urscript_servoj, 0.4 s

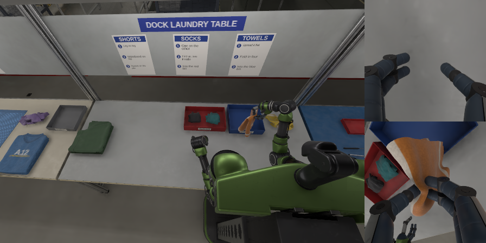R joints -7 29 119 37 -100 158, 583 -71 282, 16 21 -96, -60 -76 -26, 3, tips 0 -13 145, 12 8 146, -12 8 146. L joints 24 -9 135 32 -98 139, 395 301 89, 0 0 -100, 87 -49 0, 47, tips 0 33 146, 12 -32 147, -12 -31 147. Torso joints 577. Base. Camera -129 355 1248, 55 8 -83, 7 -100 -5
servoj([-0.1141, 0.5004, 2.0838, 0.6417, -1.7493, 2.7536]) # right
rq_move(248) # right
set_thumb([0.000, -0.013, 0.145]) # right
set_index([0.012, 0.008, 0.146]) # right
set_middle([-0.012, 0.008, 0.146]) # right
servoj([0.4274, -0.1613, 2.3589, 0.5522, -1.7137, 2.4174]) # left
rq_move(159) # left
set_thumb([0.000, 0.033, 0.146]) # left
set_index([0.012, -0.032, 0.147]) # left
set_middle([-0.012, -0.031, 0.147]) # left
set_torso([0.577])
set_base([0.000, 0.000, 0.0000])

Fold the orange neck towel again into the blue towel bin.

servoj([-0.1937, 0.6180, 1.8184, 0.7974, -1.6424, 2.5769]) # right
rq_move(255) # right
set_thumb([0.000, 0.011, 0.132]) # right
set_index([0.012, -0.010, 0.137]) # right
set_middle([-0.012, -0.010, 0.137]) # right
set_base([0.000, 0.000, 0.0001])
